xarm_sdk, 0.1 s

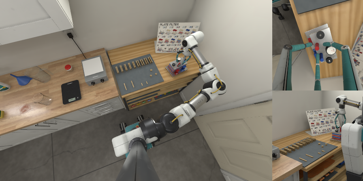R 477 -644 142, 0 1 -100, 72 -70 0, 46, tips 0 -29 199, 26 15 200, -26 15 200. Base. Camera 66 -33 980, 34 -13 -93, -36 -93 -1
arm.set_servo_cartesian([477.2, -644.2, 142.4, -179.8, -0.2, 46.0])
arm.set_gripper_position(225)
arm.move_thumb(0.0, -29.3, 199.4)
arm.move_index(25.6, 14.8, 200.0)
arm.move_middle(-25.6, 15.1, 199.7)
base.move(0.0, 0.0, 0.0)

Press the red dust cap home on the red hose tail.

arm.set_servo_cartesian([477.2, -644.1, 142.0, -179.8, -0.2, 46.1])
arm.set_gripper_position(211)
arm.move_thumb(0.0, -26.7, 199.4)
arm.move_index(22.6, 13.3, 199.9)
arm.move_middle(-23.0, 13.6, 199.7)
